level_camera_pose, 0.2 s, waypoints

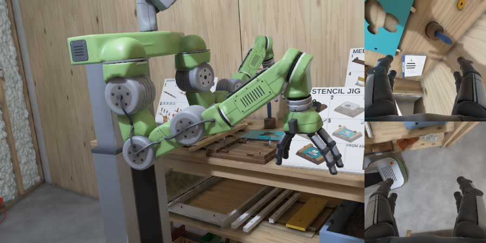R 294 321 887, 14 98 12, 70 -1 -72, 126, tips 18 -74 147, 18 74 147, -18 74 147, -18 -74 147. L 439 261 1755, 27 93 25, 6 -28 96, 126, tips 18 74 147, 18 -74 147, -18 -74 147, -18 74 147. Base. Camera 461, -2 20 98, 100 10 0
R573580472514598512570499428126t500500500i500500500m500500500r500500500 L610565689527593525506472596126t500500500i500500500m500500500r500500500 B500500500

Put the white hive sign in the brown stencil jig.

L610565689527593525504473596126 B503507486
